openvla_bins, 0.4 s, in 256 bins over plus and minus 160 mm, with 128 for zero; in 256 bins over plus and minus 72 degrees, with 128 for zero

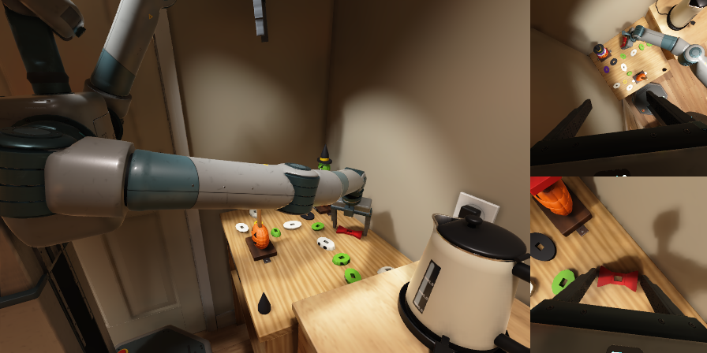R 334 204 939, 19 75 63, 87 16 -46, 105. L -7 -471 794, 10 92 37, -9 38 -92, 128. Base. Camera 577, -3 -92 -38

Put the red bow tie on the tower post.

128 129 128 128 128 128 208 128 128 128 128 128 128 255 128 128 128
